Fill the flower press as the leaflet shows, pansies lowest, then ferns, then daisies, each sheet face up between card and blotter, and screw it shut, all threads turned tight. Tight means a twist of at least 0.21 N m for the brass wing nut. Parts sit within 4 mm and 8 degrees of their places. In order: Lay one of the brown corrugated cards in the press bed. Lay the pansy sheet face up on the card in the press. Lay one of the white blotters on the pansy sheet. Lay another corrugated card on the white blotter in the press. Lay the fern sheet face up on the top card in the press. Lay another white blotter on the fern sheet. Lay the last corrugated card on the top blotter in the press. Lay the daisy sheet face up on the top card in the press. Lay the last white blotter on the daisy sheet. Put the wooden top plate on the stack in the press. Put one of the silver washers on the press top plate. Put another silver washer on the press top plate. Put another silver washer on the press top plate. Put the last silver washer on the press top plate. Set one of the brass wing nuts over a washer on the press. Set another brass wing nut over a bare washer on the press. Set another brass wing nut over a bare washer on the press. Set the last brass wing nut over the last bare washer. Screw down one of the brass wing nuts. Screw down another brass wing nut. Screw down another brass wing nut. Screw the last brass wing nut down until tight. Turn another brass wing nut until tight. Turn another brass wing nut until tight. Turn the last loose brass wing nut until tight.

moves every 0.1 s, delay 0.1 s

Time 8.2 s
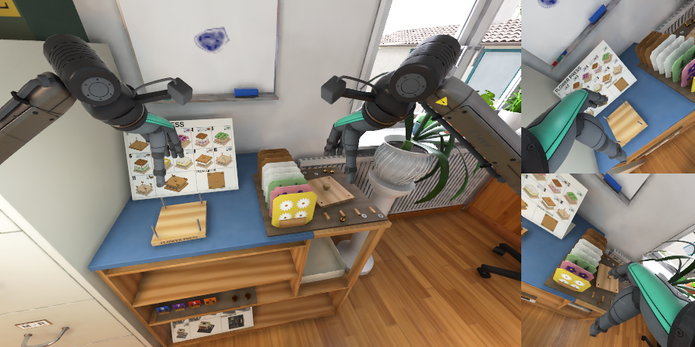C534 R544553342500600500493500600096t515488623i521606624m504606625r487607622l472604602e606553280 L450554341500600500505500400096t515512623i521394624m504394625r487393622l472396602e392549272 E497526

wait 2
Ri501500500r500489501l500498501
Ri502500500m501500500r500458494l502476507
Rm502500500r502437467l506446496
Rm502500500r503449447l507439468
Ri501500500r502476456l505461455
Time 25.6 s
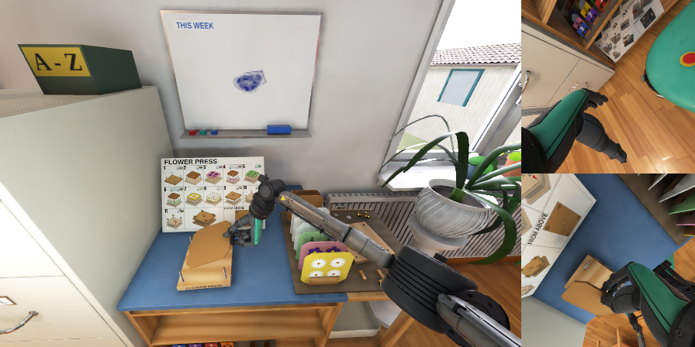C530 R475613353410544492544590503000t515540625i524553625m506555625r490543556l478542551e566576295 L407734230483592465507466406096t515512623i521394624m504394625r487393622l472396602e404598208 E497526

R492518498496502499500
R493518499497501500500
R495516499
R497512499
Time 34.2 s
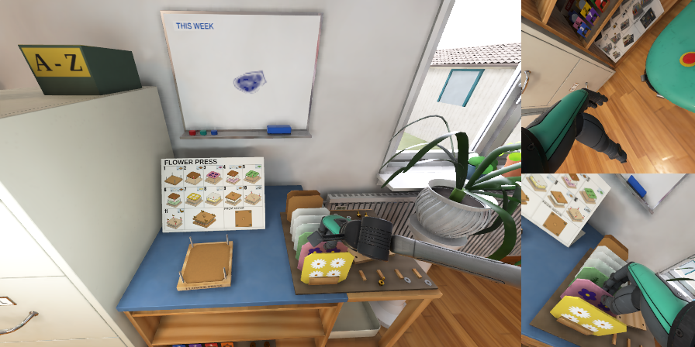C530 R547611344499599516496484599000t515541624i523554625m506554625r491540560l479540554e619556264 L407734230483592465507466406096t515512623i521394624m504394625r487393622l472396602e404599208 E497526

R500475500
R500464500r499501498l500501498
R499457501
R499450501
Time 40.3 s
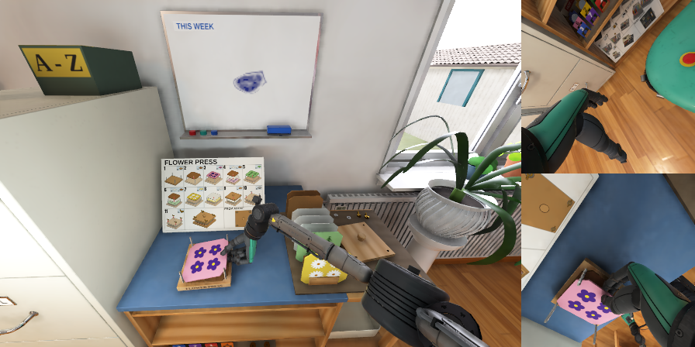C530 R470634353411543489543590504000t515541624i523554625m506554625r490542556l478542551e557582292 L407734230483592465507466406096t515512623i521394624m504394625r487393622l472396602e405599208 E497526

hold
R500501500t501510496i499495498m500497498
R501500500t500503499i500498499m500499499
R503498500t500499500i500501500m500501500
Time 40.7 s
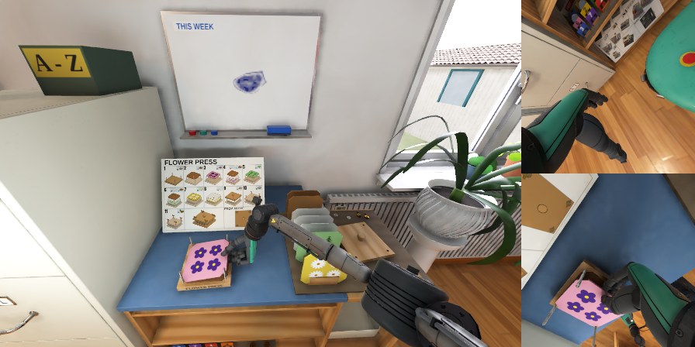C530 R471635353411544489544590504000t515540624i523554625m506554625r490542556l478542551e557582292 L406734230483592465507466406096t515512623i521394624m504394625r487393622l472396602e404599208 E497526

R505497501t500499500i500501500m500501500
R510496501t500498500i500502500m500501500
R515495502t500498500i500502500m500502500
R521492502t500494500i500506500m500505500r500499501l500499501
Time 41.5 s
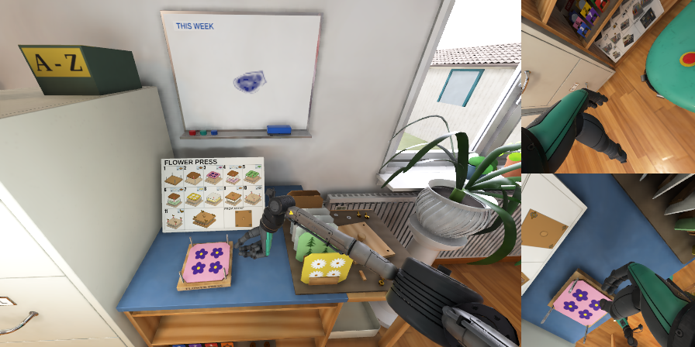C530 R485627355412546488545589507015t514532624i524562625m506562625r490540560l478540553e568580292 L407734230483592465507466406096t515512623i521394624m504394625r487393622l472396602e405599208 E497526

R525472504510487491500r500500502
R522476503511486491500r500500502l500499504
R521476504511486491500r500500502l500500502
R521476504511486491500r500500502
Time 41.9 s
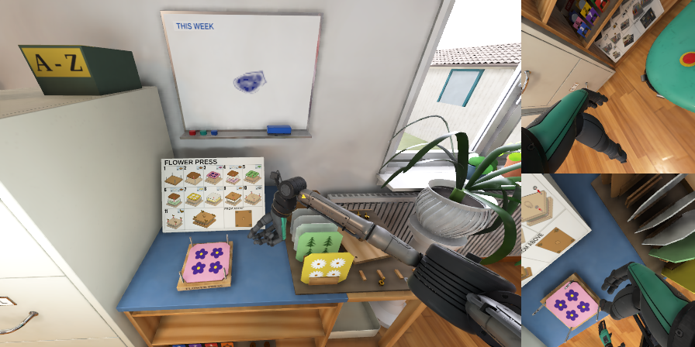C530 R495616356421558480552581528016t515531624i524562625m506563625r490540564l479539559e576574293 L407734230483592465507466406096t515512623i521394624m504394625r487393622l472396602e405599208 E497526

R521476504511486490500r500500502
R521476503511486490500
R521476504512486490500
R521476503511486491500
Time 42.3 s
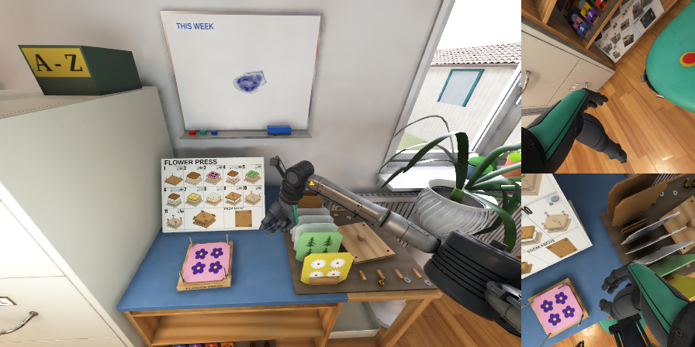C530 R505607357434572477555567551016t515531624i524562625m506563625r490540566l479539559e582567295 L407734230483592465507466406096t515512623i521394624m504394625r487393622l472396602e405599208 E497526

R521477503511486491500
R521478503511486490500
R521479503511486490500
R520480503511486491500
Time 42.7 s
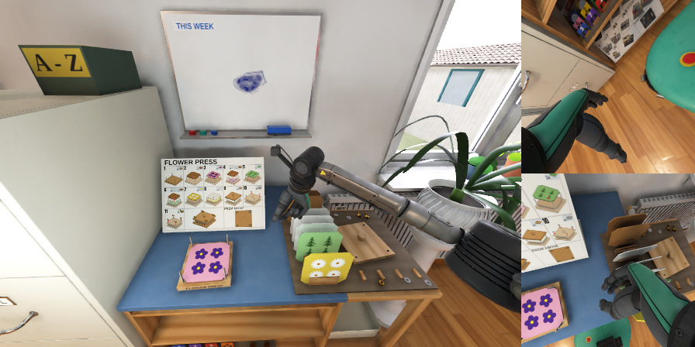C530 R514598359450583478550549571016t515531624i524562625m506563625r490540566l479539559e588561294 L406734230483592465507466406096t515512623i521394624m504394625r487393622l472396602e405599208 E497526

R521482503512486491500e515493494
R521485502512487490500
R521487502511487490500
R521489502511486490500
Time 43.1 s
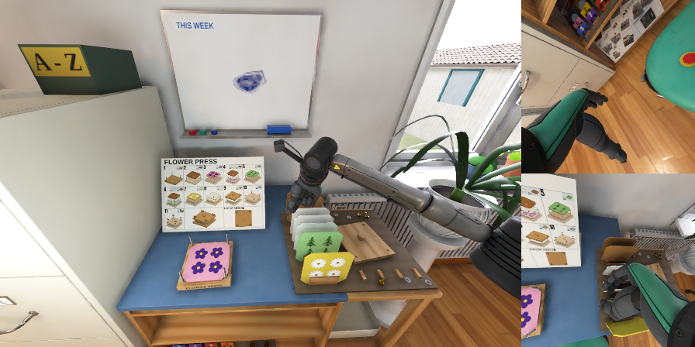C530 R523591360465592484541530586016t515531624i524562625m506563625r490540566l479539559e594557292 L406734230483592465507466406096t515512623i521394624m504394625r487393622l472396602e404599208 E497526

R521492502511486491500
R521496501511486491500
R521500501511486491500
R521507501512486490500
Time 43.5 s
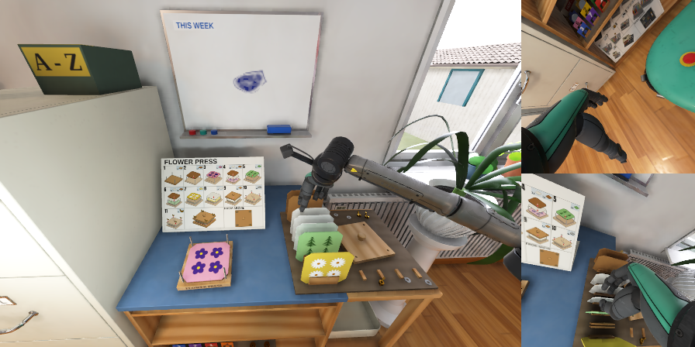C530 R532589361480598494525511596016t515531624i524562625m506563625r490540566l479539559e601555287 L406734230483592465507466406096t515512623i521394624m504394625r487393622l472396602e404598208 E497526

R521513502512487490500
R522516501511487491500
R521518501511487491500
R518520500509489492500
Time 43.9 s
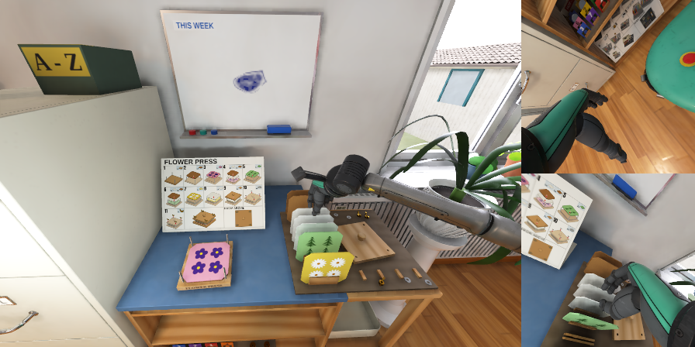C530 R541594362493600507507493600016t515531624i524562625m506563625r490540566l479539559e608555280 L407734230483592465507466406096t515512623i521394624m504394625r487393622l472396602e404598208 E497526

R513521500507491494500
R507515500
hold
hold
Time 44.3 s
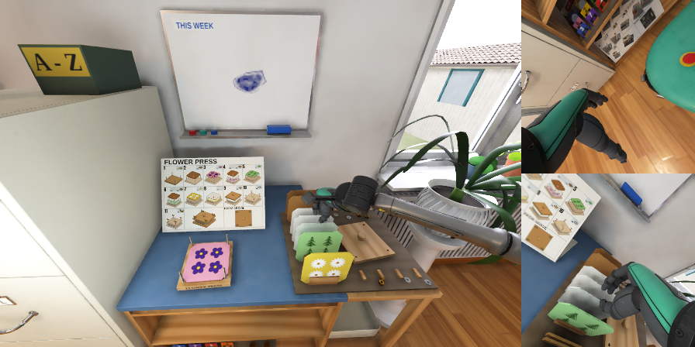C530 R546601363499599515496485599016t515531624i524562625m506563625r490540566l479539559e613556274 L406734230483592465507466406096t515512623i521394624m504394625r487393622l472396602e404598208 E497526

hold
hold
R500506501
R500514501
R500520501
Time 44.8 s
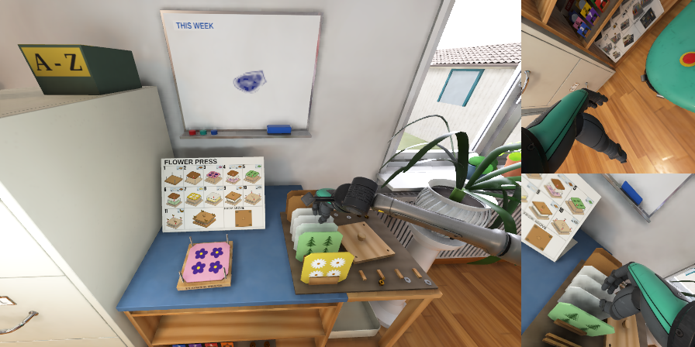C530 R546603363499599515496485599016t515531624i524562625m506563625r490540566l479539559e613556274 L406734230483592465507466406096t515512623i521394624m504394625r487393622l472396602e404598208 E497526

R500519501501500500500
R500517501
R500513500
R500508500
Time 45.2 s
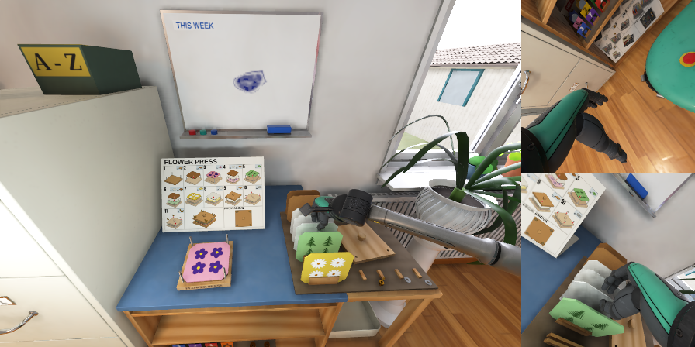C530 R546610363499599516496484599016t515531624i524562625m506563625r490540566l479539559e612559274 L407734230483592465507466406096t515512623i521394624m504394625r487393622l472396602e404598208 E497526

hold
R500500500
hold
Rt500502500i500498500m500497500
Rt500504500i500496500m500495500
Ri500496500
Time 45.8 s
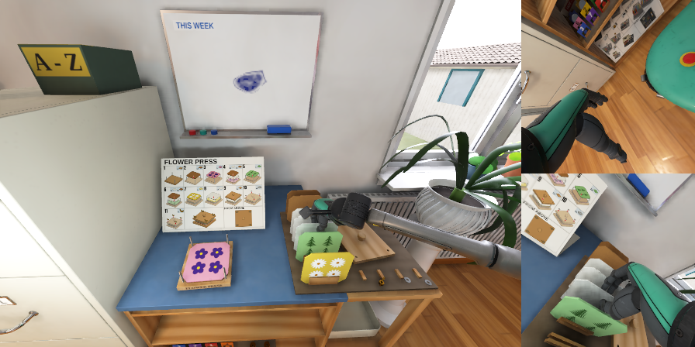C530 R546612363499599516496484599016t515532624i524562625m506562625r490540566l479539559e612560274 L407734230483592465507466406096t515512623i521394624m504394625r487393622l472396602e404598208 E497526

Rt500504500i500496500m500495500
Rt500504500i500496500m500495500
Rt500504500i500495500m500495500
Rt500504500i500495500m500495500
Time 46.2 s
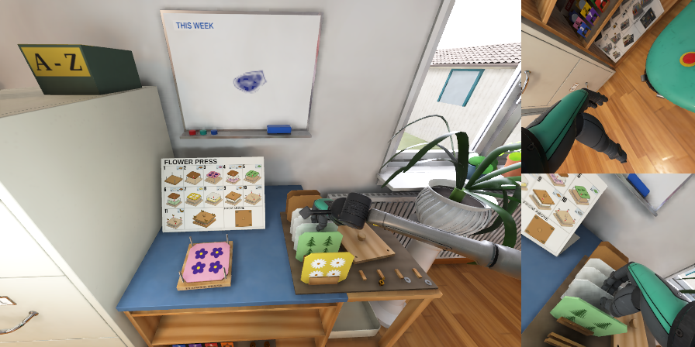C530 R546612363499599516496484599005t515537624i524557625m506556625r490540566l479539559e612560274 L407734230483592465507466406096t515512623i521394624m504394625r487393622l472396602e404599208 E497526

Rt500504500i500495500
Rt501503499i500499499m500499499
Rt501508497i499498498m500497497r500500498l500500498
Rt502513494i498496497m500494496r500500497
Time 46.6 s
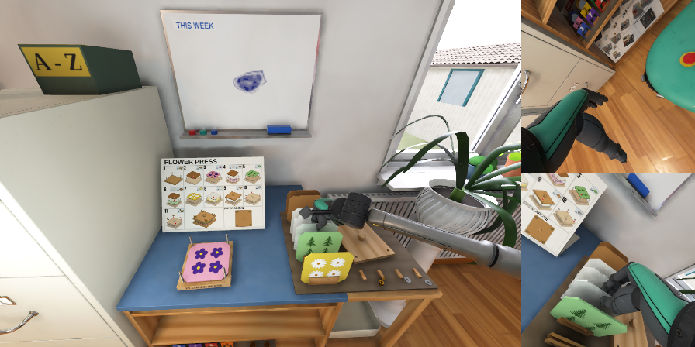C530 R546611363499599516496484599000t515538625i524553626m506553626r490540566l479539559e612560274 L407734230483592465507466406096t515512623i521394624m504394625r487393622l472396602e404598208 E497526

Rt501513495i498495498l501500497
Ri499494498m499493497r500500497
Rt501511496r500500497l501501498
Rl501501498
Rr500500497l500500498
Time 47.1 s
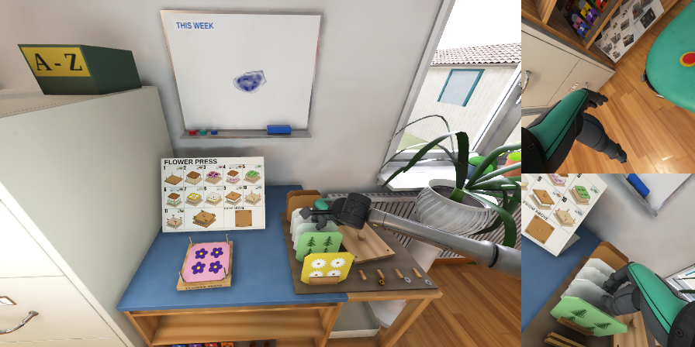C530 R546612363499599516496484599000t515540623i524553625m506553625r490540561l479540556e612560274 L407734230483592465507466406096t515512623i521394624m504394625r487393622l472396602e404599208 E497526

R500498500l500500498
R500487500
R500474500r500501498l500501498
R500462500
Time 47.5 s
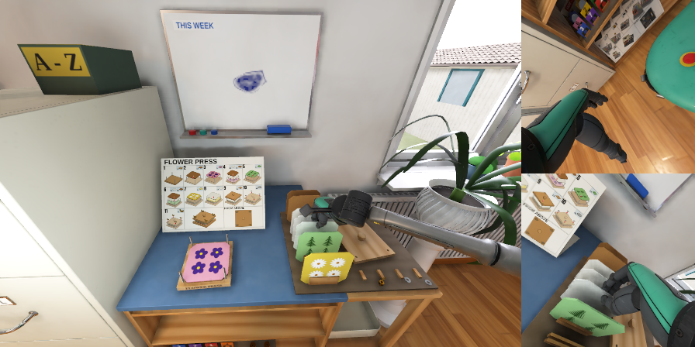C530 R546608363499599516496484599000t515540623i524553625m506553625r490540559l479540553e612559274 L407734229483592465507466406096t515512623i521394624m504394625r487393622l472396602e404598208 E497526

R500456500
R500448501r499501499l500501499
R499443500
R497441499
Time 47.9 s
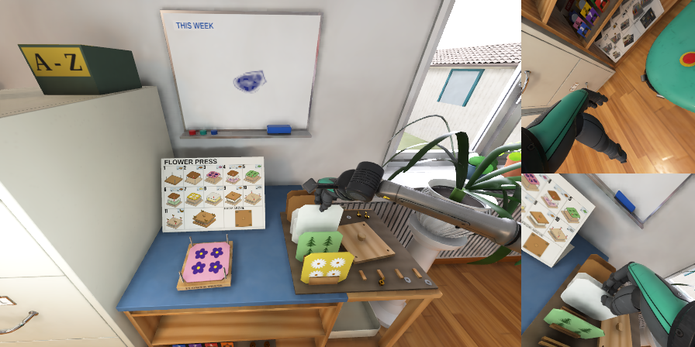C530 R546590363499599516496484599000t515540623i524553625m506552625r490541557l478541552e613554275 L406734230483592465507466406096t515512623i521394624m504394625r487393622l472396602e404599208 E497526

R494442497498501501500r500501499l500500499
R484446492496504503500
R474452486494507505500
R465463483492510507500
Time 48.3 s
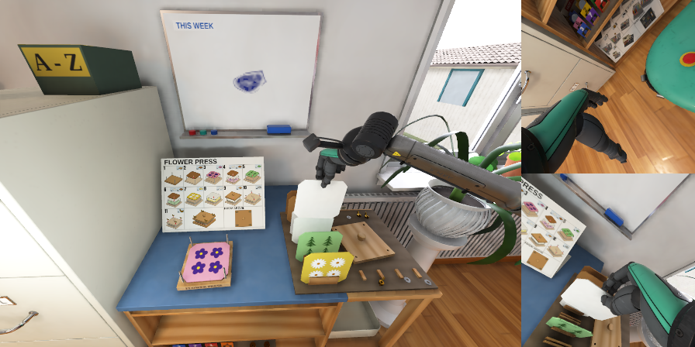C530 R542567361497599513500487599000t515540623i524553625m506552625r490542556l478542551e610547279 L406734230483592465507466406096t515512623i521394624m504394625r487393622l472396602e404598208 E497526

R461472484490512509500
R461484486489513510500
R465494490488514510500
R469503493488514509500
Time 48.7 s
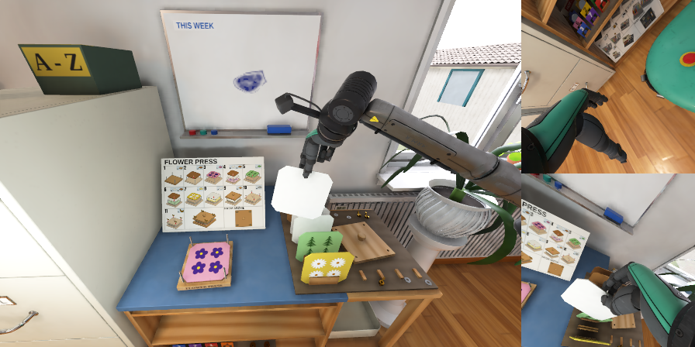C530 R527557354486599501517501599000t515540623i524553625m506552625r490542556l478542551e600543290 L407734230483592465507466406096t515512623i521394624m504394625r487393622l472396602e404599208 E497526

R472509495488514509500
R474514497489514510500
R475517498489514510500
R476521499489513510500
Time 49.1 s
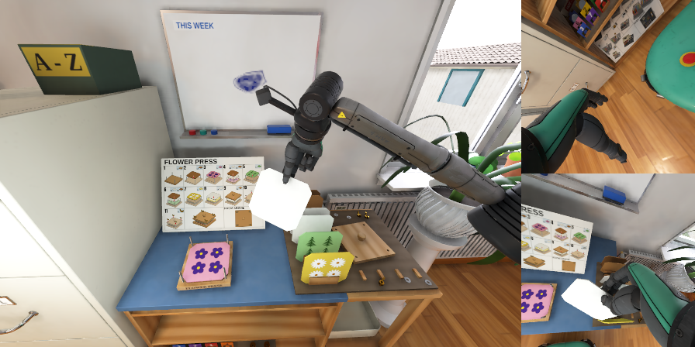C530 R515561352471595489535521591000t515540623i524553625m506552625r490542556l478542551e590544296 L407734230483592465507466406096t515512623i521394624m504394625r487393622l472396602e404599208 E497526

R478523500489513510500
R479526501489514510500
R480527502489514510500
R480528502489514510500
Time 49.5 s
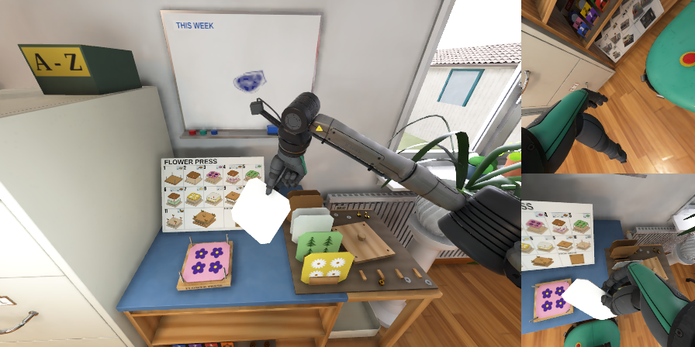C530 R505571351456588482547540578000t515540623i524553625m506552625r490542556l478542551e584549299 L407734230483592465507466406096t515512623i521394624m504394625r487393622l472396602e404599208 E497526

R480528501489514510500
R479528501489514510500
R480529501489514510500
R480529501489514510500
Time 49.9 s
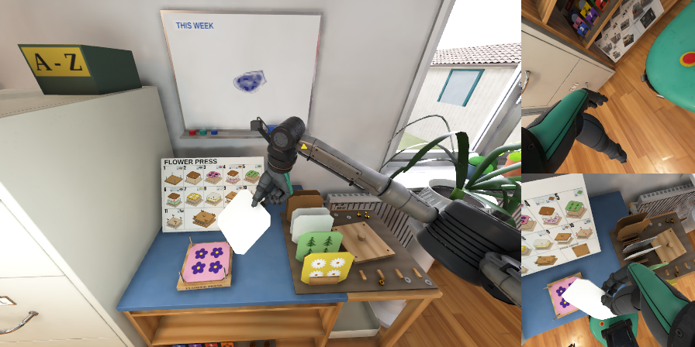C530 R496582352440577479554559560000t515540623i524553625m506552625r490542556l478542551e578556300 L407734230483592465507466406096t515512623i521394624m504394625r487393622l472396602e404598208 E497526

R480529501489514510500
R480528501489513510500
R480528501489514510500
R480529500489514510500
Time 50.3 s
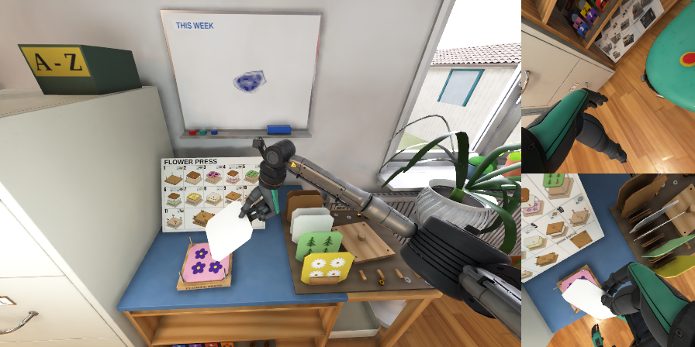C530 R487593353426564480554574539000t515540623i524553625m506552625r490542556l478542551e573563299 L407734230483592465507466406096t515512623i521394624m504394625r487393622l472396602e404598208 E497526

R479529500489514509500
R480529500489514509500
R480529500489513509500
R484531500491511508500
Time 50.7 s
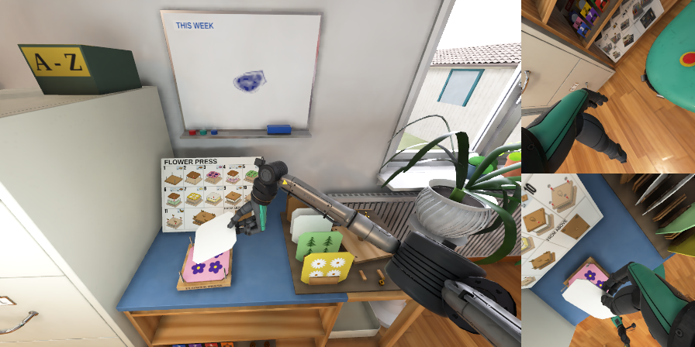C530 R478604353415551486549586516000t515540623i524553625m506552625r490542556l478542551e568571297 L407734230483592465507466406096t515512623i521394624m504394625r487393622l472396602e404598208 E497526

R489529500494508506500
R495518499
R499507499499502501500
R500500500
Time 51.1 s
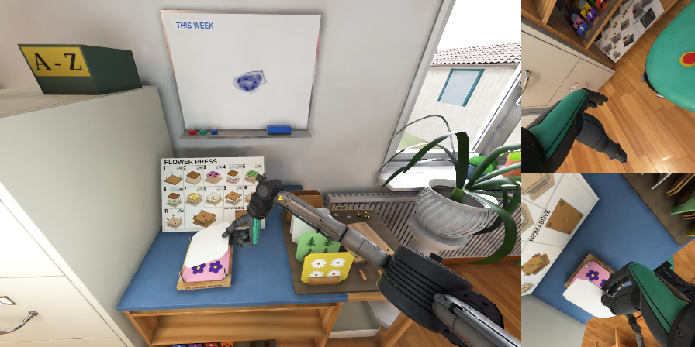C530 R473613353411544491544590505000t515540623i524553625m506552625r490542556l478542551e565576295 L407734229483592465507466406096t515512623i521394624m504394625r487393622l472396602e404598208 E497526

hold
hold
R498510500501499500500
R495520500502498500500
R492525499502498500500
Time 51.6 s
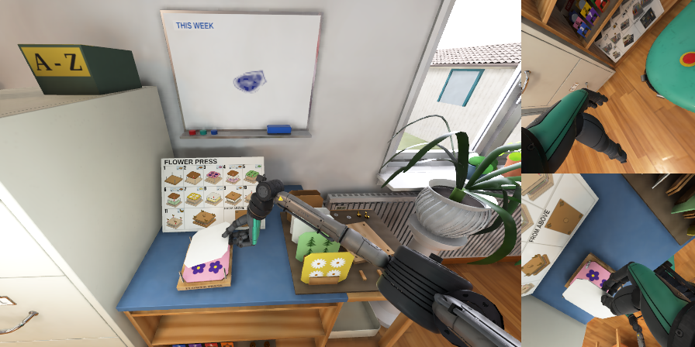C530 R473615353411544491544590505000t515540623i524553625m506552625r490542556l478542551e564577295 L407734230483592465507466406096t515512623i521394624m504394625r487393622l472396602e404598208 E497526

R490523499
R491522499
R494521499
R498520499
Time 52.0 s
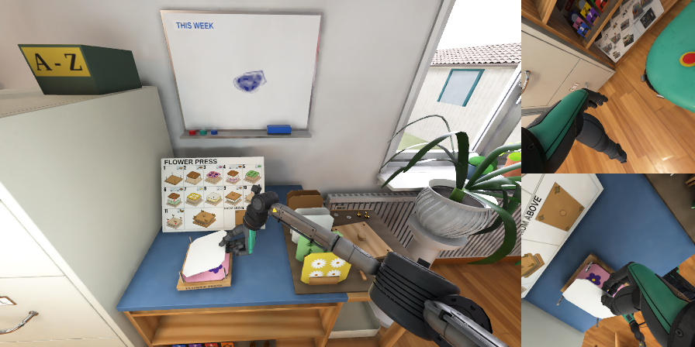C530 R470625353411544490543590507000t515540623i524553625m506552625r490542556l478542551e561579294 L407734230483592465507466406096t515512623i521394624m504394625r487393622l472396602e404598208 E497526

R502520500
R503518500
R503514500
R502508500
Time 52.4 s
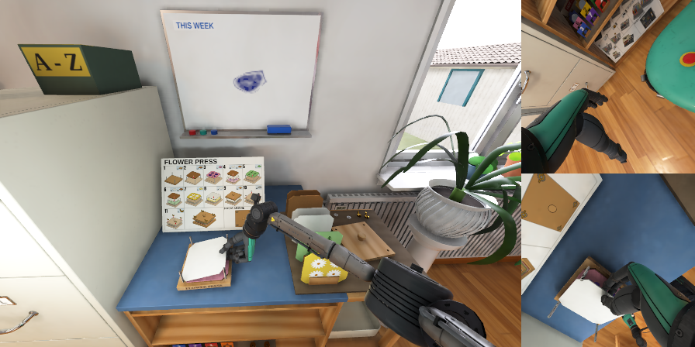C530 R470633353411544490543590507000t515540623i524553625m506552625r490542556l478542551e559581292 L407734230483592465507466406096t515512623i521394624m504394625r487393622l472396602e404599208 E497526

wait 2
Rt500512496i499496499r500501500
Rt500509497i499497499m500497498
Rt500503499i500499499m500499499
R501501499t500499500i500501500m500501500r500499500
R503499500t500499500i500502500m500502500
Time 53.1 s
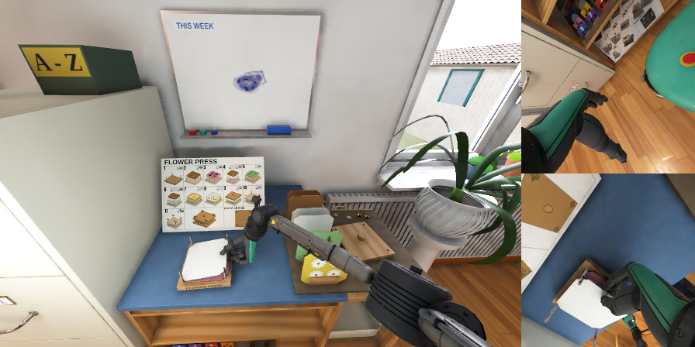C530 R470634353411544490543590507000t515539624i524552625m506551625r490543556l478542551e559582292 L406734230483592465507466406096t515512623i521394624m504394625r487393622l472396602e404599208 E497526

R506497500t500499500i500502500m500503500
R511497501t500498500i500503500m500504500
R515496501t500494500i500506500m500508500r500500501l500499501
R520493502i500507500m500509500r500498503e514501497
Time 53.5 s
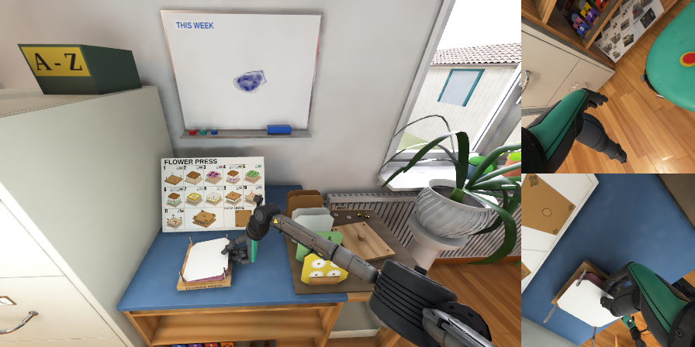C530 R472633353411544490543590507003t515537624i524555625m506554625r490542556l478542551e561582292 L407734229483592465507466406096t515512623i521394624m504394625r487393622l472396602e404598208 E497526

R524487503500499500500r500499506l500499504e517500497
R530476507502497498500r500499504l501499503
R533467511505494496500i500502501r500500503l501499506
R531466515508490493500r500500502
